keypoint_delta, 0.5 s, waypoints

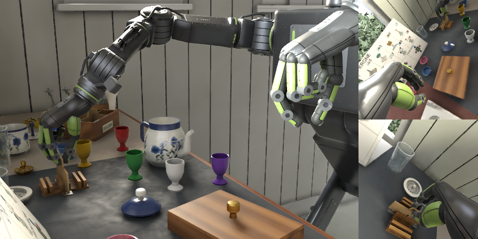R -259 294 836, -7 100 -3, -89 -8 -45, 0, tips 15 38 124, 23 53 126, 6 53 125, -10 40 65, -21 39 59. L 168 131 533, 0 100 0, 100 0 -5, 13, tips 15 -33 125, 24 -60 125, 6 -61 126, -10 -40 66, -21 -39 60. Base. Camera 363, 0 25 97, 100 1 0

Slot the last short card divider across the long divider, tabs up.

R500479501t502518493i498491497m499493496r500500494l501501496 L501500499503501500494500501t499500500i500500500m500500500r500500500l500500500
